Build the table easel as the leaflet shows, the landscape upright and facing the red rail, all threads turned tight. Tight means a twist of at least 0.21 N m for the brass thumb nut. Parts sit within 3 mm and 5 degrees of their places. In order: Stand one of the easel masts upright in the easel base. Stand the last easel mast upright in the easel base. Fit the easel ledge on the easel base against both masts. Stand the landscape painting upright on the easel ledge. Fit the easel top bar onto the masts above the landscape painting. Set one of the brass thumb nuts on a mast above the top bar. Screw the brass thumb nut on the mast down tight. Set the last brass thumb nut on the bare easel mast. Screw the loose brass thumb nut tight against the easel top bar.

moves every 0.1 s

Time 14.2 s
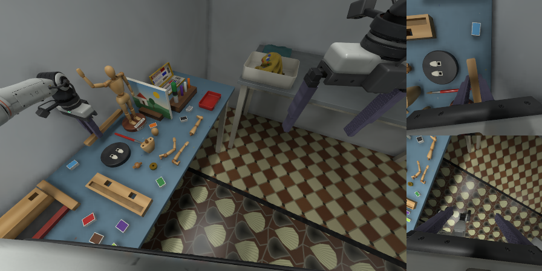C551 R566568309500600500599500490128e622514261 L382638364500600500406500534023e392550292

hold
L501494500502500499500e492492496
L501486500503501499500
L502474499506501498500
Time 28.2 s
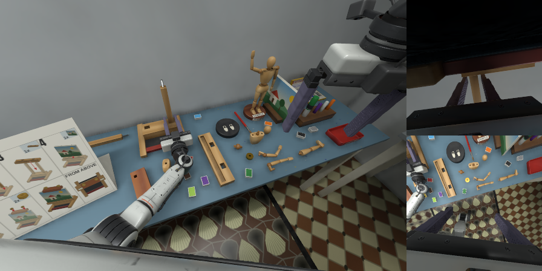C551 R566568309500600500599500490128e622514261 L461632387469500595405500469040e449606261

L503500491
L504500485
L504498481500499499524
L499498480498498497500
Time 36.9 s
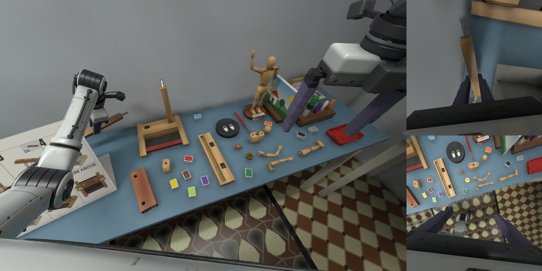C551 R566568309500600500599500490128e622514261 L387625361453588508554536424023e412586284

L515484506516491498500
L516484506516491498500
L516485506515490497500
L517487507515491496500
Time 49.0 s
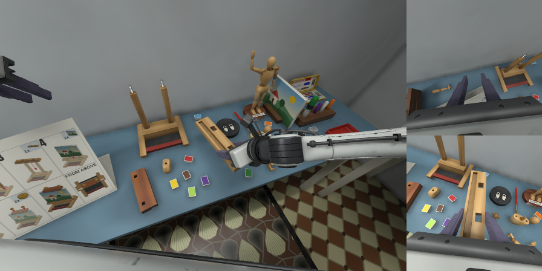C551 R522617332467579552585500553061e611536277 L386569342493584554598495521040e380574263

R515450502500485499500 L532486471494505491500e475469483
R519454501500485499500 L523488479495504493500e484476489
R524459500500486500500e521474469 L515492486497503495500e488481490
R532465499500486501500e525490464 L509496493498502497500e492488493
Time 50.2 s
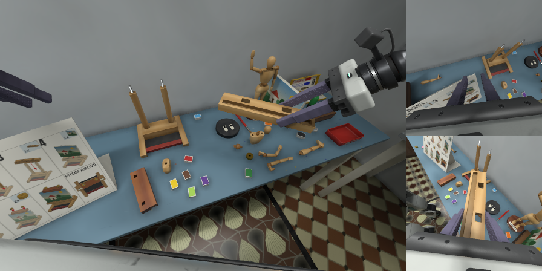C551 R555577332441577524537500593061e630523249 L397564331505588547598486516040e370562256

R501498502500499500500
hold
hold
R500499499500500501500 B500500501
B502500508
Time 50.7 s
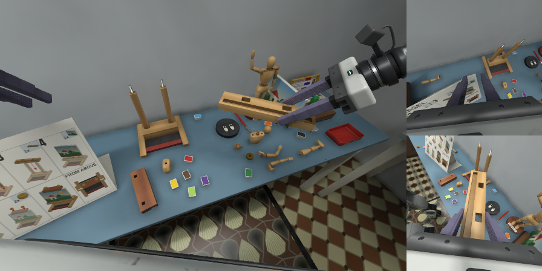C551 R555577332441577523536500593061e630523250 L397564331505588547598486516040e370562256

R500499500 B504500520
R499500501 B507500533
R498500501 B509500544
L499500500 B512501553
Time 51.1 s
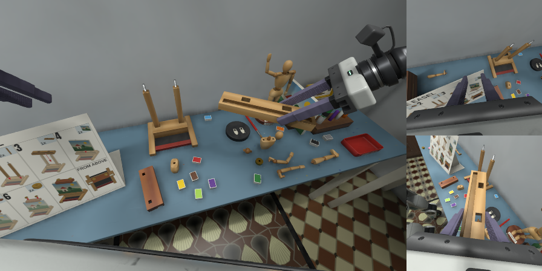C551 R555577332440577523536500593061e630523250 L397564331505588547598486516040e370562256

L499500499 B513501561
R499499501 B514501568
L499501499 B515501572
L499500499500499500500 B516501574
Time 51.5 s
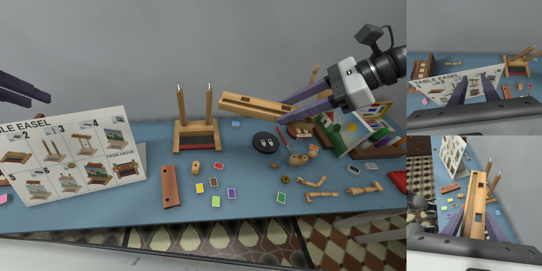C551 R555577333440577523536500593061e630523250 L397564331505588548598486516040e371562256

B515501574
L500500500 B515501572
B514501567
B513501561
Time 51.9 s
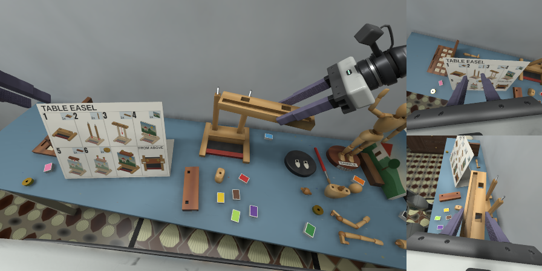C551 R555577333440577523536500593061e630523250 L397564331505588548598486516040e371562256

B511501553
B509500543
R501499499 L501500500 B506500532
B504500520
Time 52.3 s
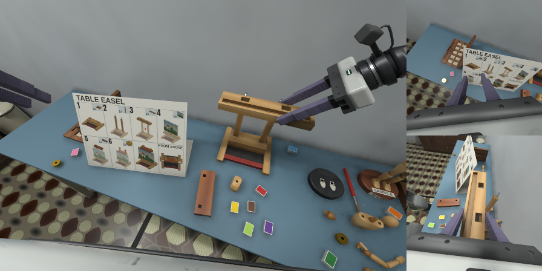C551 R555577333441577523536500593061e630523250 L397564331505588548598486516040e371562256

R501499499
R501499499 L501500501500501500500
hold
L500499500
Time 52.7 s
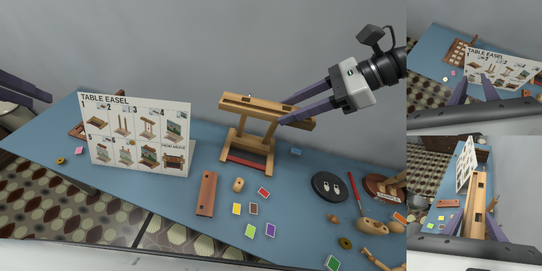C551 R555577332440577523536500593061e630523250 L397564331505588547598486516040e370562256

hold
hold
hold
R502498506
R505497514
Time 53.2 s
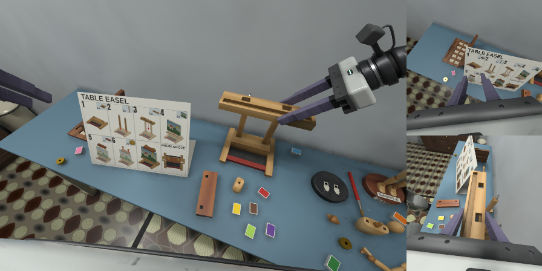C551 R556576334440577523537500593061e630523251 L397564331505588548598486516040e370562256

R509495522
R514493529
R516494530
R515497527
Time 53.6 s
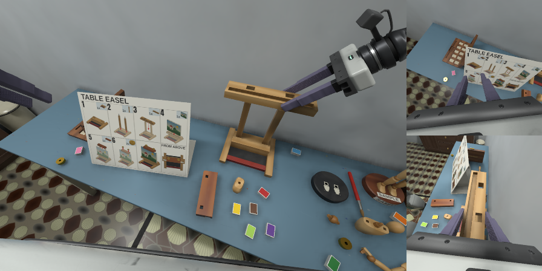C551 R561574345440577522536501593061e626523258 L397564331505588548598486516040e371562256

R510500518
R506504509501500500500e496497506
R503506503e499498501
R500505500e500501501
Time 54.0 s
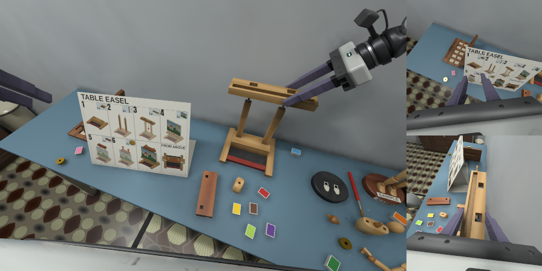C551 R565576350440577523536500593061e623523262 L397564331505588548598486516040e371562256

Re501504500
R500501500
hold
R500499500
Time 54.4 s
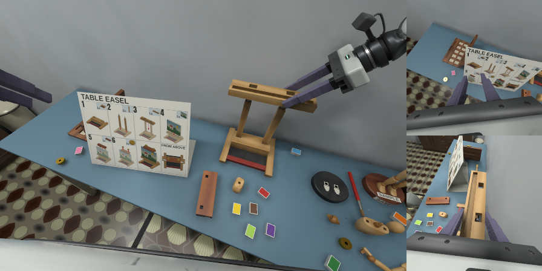C551 R564577350440577523536500593061e624524262 L397564331505588547598486516040e371562256

hold
hold
hold
R500498499
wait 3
R499502500
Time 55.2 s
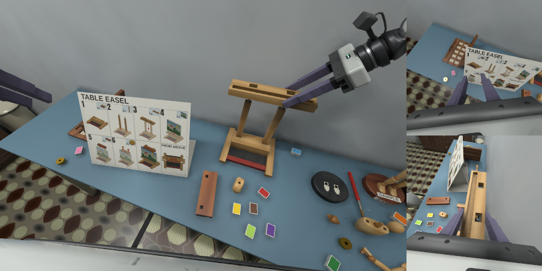C551 R565576350440577523536500593061e624524262 L397564331505588547598486516040e370562256

R499504501
R499508501
R499512501
R499515500
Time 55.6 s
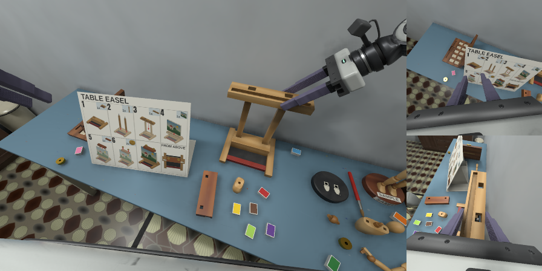C551 R564579350440577523536500593061e624525262 L397564331505588547598486516040e371562256

R500515500
R500513500
R500512500
R500511500e500501500
